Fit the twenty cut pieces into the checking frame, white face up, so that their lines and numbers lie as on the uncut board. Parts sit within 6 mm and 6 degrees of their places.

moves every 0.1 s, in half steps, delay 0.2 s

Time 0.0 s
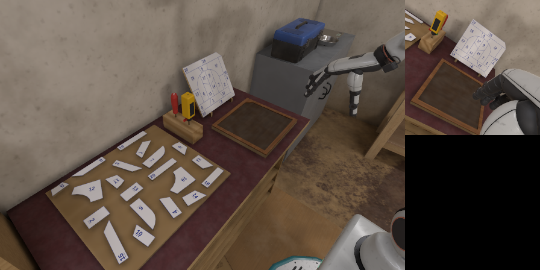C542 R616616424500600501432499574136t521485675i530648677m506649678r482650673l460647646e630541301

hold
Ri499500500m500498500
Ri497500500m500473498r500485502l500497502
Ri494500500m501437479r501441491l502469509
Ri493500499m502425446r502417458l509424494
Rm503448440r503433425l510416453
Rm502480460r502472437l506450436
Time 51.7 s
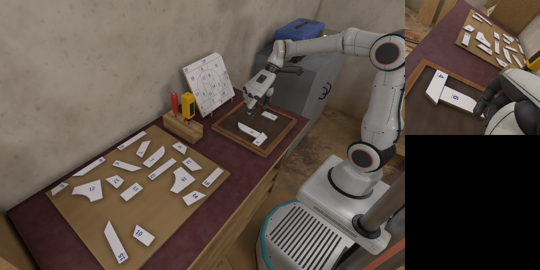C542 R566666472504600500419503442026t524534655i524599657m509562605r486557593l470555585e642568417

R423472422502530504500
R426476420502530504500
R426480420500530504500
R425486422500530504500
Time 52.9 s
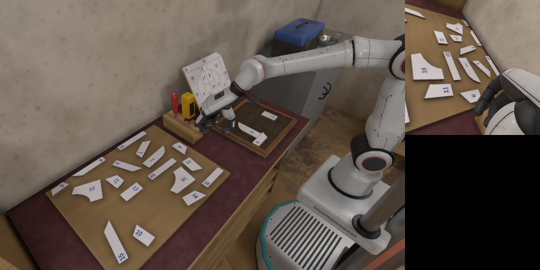C542 R512657426503600499400503503026t524533655i524599656m509562605r486557593l470555585e641566401

R395528476502528504500
R395532482502530504500
R395534486502530504500
R394538490502530504500
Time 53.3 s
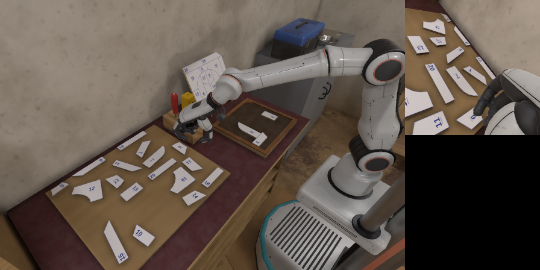C542 R490663419502600498403502524026t524533655i524599656m509562605r486557593l470555585e624571402

R396540494504530504500
R398544497504528504500
R404546499504526504500
R430542503504520504500
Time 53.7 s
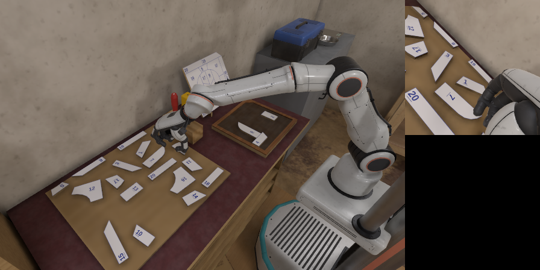C542 R467671416501600498411502545026t524533655i524599656m509562605r486557593l470555585e603582401

R454534503502514504500
R480518503
hold
R502498502
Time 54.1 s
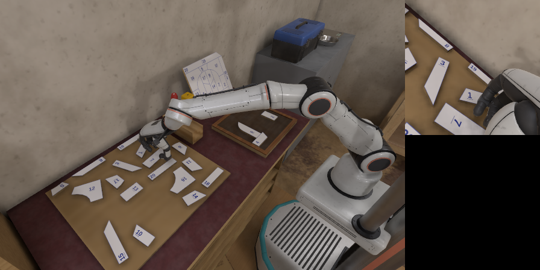C542 R453679416500600498418501557026t524533655i524599656m509562605r486557593l470555585e587597399

hold
hold
R502504500
R502510500502500502500
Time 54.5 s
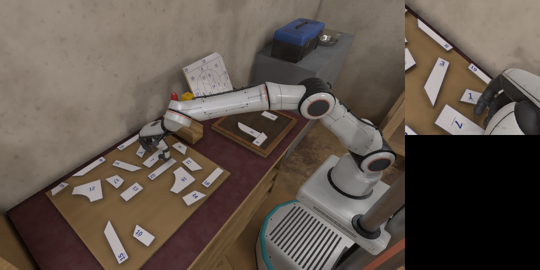C542 R453680416499600499418500557026t524533655i524599656m509562605r486557593l470555585e586598399

R502512500
R502510500
hold
hold
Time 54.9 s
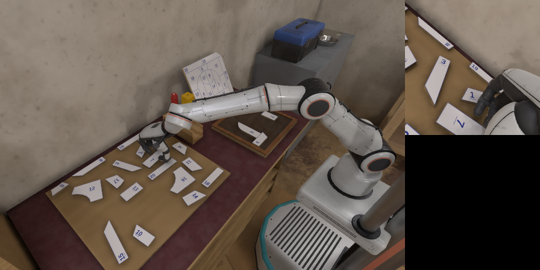C542 R453682416499600499418499557026t524533655i524599656m509562605r486557593l470555585e586598399

hold
R504498500t500507500i500495501
Ri501489501
Ri500494500
R502498500t500498499i500499499
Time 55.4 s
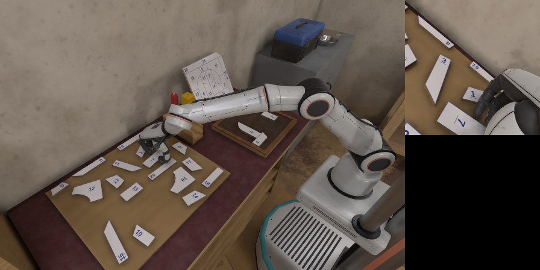C542 R453683416499600500418499557021t524537655i524596657m509562605r486557593l470555585e586598399

Rt500503498i501496497m500500498r500500499l500501499
Rt501508496i502491496m500499495r500500496l501500496
Rt501512496i502489496r500500496l501501496
Rm500500495r500500496l501501496
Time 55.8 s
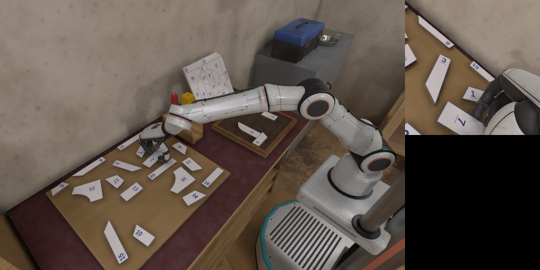C542 R453683416499600500418499557019t524537655i524593656m509562604r486557593l470556584e586598399

Rt501513496i502487495m500500495r500500496l501501496
Rm500500496r500501496
Rm500500496r500501496l500501497
Rm500500496r499501496l500501497
